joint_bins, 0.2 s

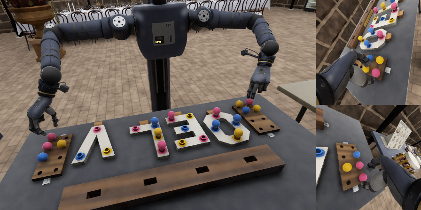R joints 41 92 -60 101 51 -53 71, 460 -585 89, 0 0 -100, 73 -68 0, 39, tips 15 20 124, 24 74 125, 7 74 125, -10 40 66, -21 40 59. L joints 26 84 -41 110 97 -44 -28, 454 360 87, 1 0 -100, -72 70 -1, 39, tips 14 -20 124, 24 -74 126, 6 -74 125, -10 -40 66, -22 -39 60. Torso joints 643. Base. Camera 1083 -210 553, -81 13 -57, 19 98 -6

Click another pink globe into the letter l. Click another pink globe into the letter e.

121 124 122 120 120 140 134 104 128 128 128 128 128 128 128 128 128 128 128 128 128 128 128 127 126 127 127 126 128 127 105 128 128 128 128 128 128 128 128 128 128 128 128 128 128 128 128 128 128 128
